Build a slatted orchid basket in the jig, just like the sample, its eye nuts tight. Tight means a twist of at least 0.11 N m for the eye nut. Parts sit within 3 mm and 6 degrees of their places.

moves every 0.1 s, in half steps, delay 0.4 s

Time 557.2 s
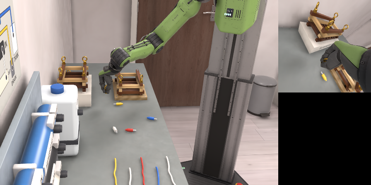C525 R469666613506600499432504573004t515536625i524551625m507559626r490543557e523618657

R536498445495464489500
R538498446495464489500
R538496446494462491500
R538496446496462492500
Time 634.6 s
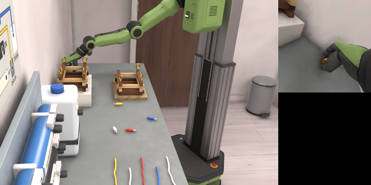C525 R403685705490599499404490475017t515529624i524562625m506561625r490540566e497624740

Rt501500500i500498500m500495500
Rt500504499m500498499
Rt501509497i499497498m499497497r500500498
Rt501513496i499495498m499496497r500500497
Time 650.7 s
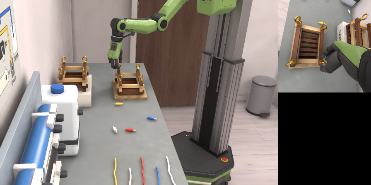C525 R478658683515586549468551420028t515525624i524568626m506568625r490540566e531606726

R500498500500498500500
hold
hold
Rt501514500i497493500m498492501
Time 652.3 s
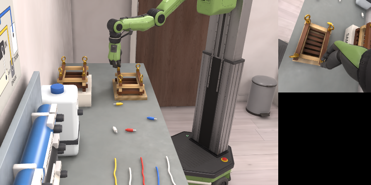C525 R478657682512582557485558420006t516536625i521556627m503557627r490540566e527599722

R496500502500520500500
R494502503502542500500
R491502505502574498500
R489502507502602498500t497505498i501498499
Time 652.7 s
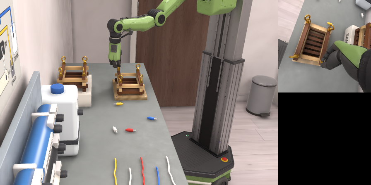C525 R478657682512582556485557420005t515536625i520555626m503556627r490540566e527600722

R489502511504614498500t497508498i502497499
R492502513504616497500t497512496i502495498
R496502514504616498500t498516495i500493498
R500502516504616500500t499520492i499492497
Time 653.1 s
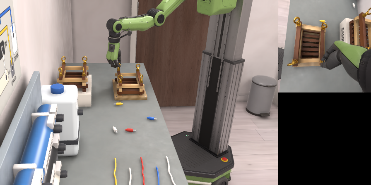C525 R477657682528582550461558428005t515536625i520556626m503556627r490540566e526599723

R504502515502614500500t500523490i497491497
R506502515502614502500
R508502513500612502500
R513502512500610500500
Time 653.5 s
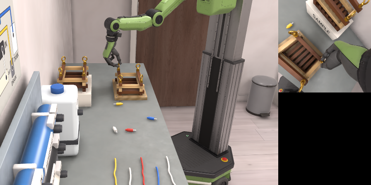C525 R476657683557581514421559482006t514535625i523556626m503556627r490540566e525602727

R515502508498610500500
R515502506496610500500
R518502502496610500500t497505499i501498499
R518502498496610498500t497509499i502497499
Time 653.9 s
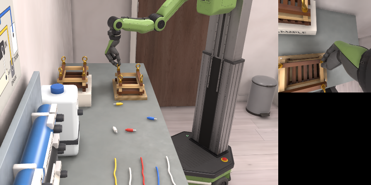C525 R476657684548582468432557546005t514536625i520556626m503557627r490540566e529610733

R517502494497608496500t497513498i502496499
R515500492497604496500t498519495i501495499
R513502492496586498500t500523492
R509502491496562498500t500523491i498494498
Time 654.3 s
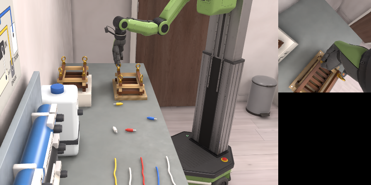C525 R476657685509581442485559579006t514535625i520556626m503556627r490540566e535616736

R505502493498534498500
hold
hold
hold
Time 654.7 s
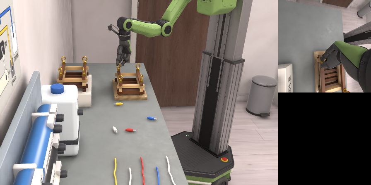C525 R477657686469580448543560567006t513535626i523555626m503556627r490540566e539618734

R501500494498496502500t499502499i500499500m500496498
R502498496498492502500t500500501i501500500m500499500
R504492500498486504500t500499500i500501500m500502500
R505486507497478506500t500499499i499503499m500504500
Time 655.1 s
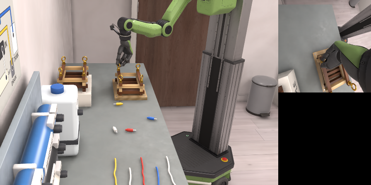C525 R477657685462580454554560559005t514536626i521555626m503556627r490540566e539617734

R501488510499458506500t500497499i499503500m499505500
R493494509503436504500t500494499i500507500m500507500
R485496504506416503500t501493499i501509500m502508499
R480498500508402501500t501496499i502506499
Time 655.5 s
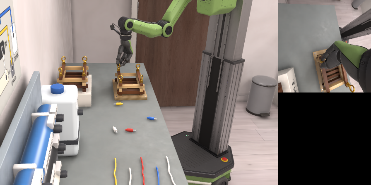C525 R478656685464579450548562562009t514533626i522557626m503557627r490540566e540618734

R480498496508396499500m502502499
R481498494506394499500m502500499
R483498490504392498500
R485500488502392498500
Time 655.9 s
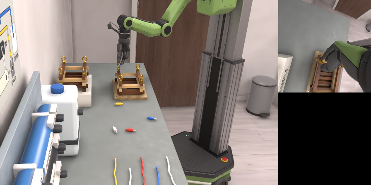C525 R477655686490580440510560579023t514527625i522565626m504565626r490540566e539618737

R488500486502392498500t500501500
R490500485500392496500
R492498481500390496500
R498500480498388498500
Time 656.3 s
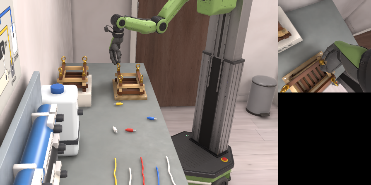C525 R475655685535582454451557566025t515527624i523566625m506566625r490540566e531613735

R504500480496388500500
R508498483496386502500
R510498483496384503500
R514500486496384503500
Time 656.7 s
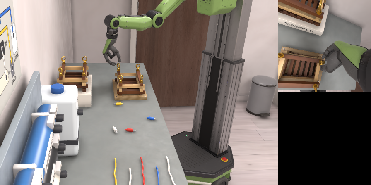C525 R474655683559581494420559512024t515527624i523566625m506566625r490540566e525603730

R518500488498386502500
R519500490498386500500
R521500496500386498500
R520500498500384496500
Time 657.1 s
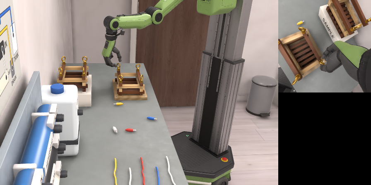C525 R475655681544582538438558447024t515528624i523566625m506566625r490540566e523597724

R520498504498386498500
R519498508496388500500
R516500514494388501500
R512500518494390503500
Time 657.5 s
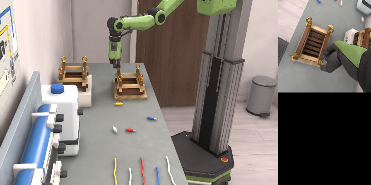C525 R478655681502582557499557418024t515528624i523566625m506566625r490540566e527598721

R510500519496392503500
R506502519498392504500
R500502520497394506500
R498502520497396506500
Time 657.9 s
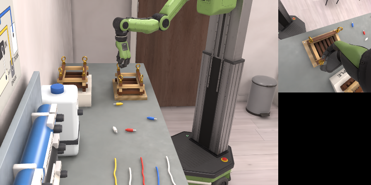C525 R480655682460583538559555441024t515528624i523566625m506566625r490540566e533606722

R492506515499410506500
R489510511499428506500
R485514504502452504500
R488514501502470502500
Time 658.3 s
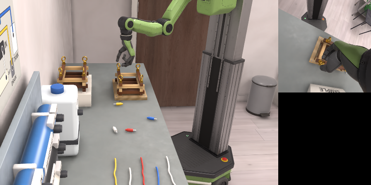C525 R480655684443582495582557498024t515528624i523566625m506566625r490540566e539614727

R492508499
R498504500500496500500
hold
hold
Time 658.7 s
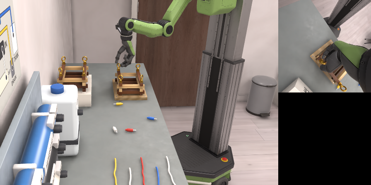C525 R478657685449580469573559535024t515528624i523566625m506566625r490540566e540617731

Rt501507500i498493500m498492500
Rt501512500m497492501
Rt501510500i499493500m498492501
Rt501508500i499493500m499491500
Rt500510498m500490498
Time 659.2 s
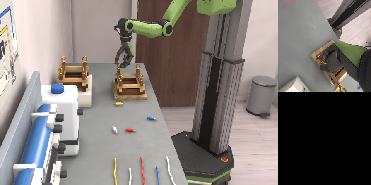C525 R478658684450580468571559538023t515528624i523566625m506566625r490540566e540617731

Rt500514497i500495500m501489497
R498500498t500517494i500494499
Rt500518494i500492498m501490496
Rt498516494i499490496
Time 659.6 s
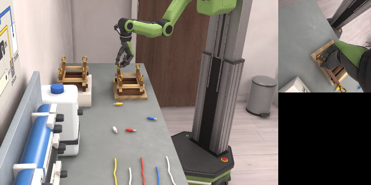C525 R478658685450580468571559538007t516535626i521557626m503558628r490540566e540617732

hold
hold
hold
R498500498500518500500
R501500494500540500500
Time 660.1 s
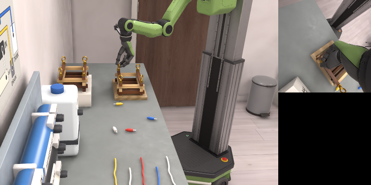C525 R478658685450581468571559538006t516535626i521555626m503557628r490540566e540616731

R501500492500570498500
R501500488500592496500
R499500488502604496500
R497500488502606496500
R495500487504608497500
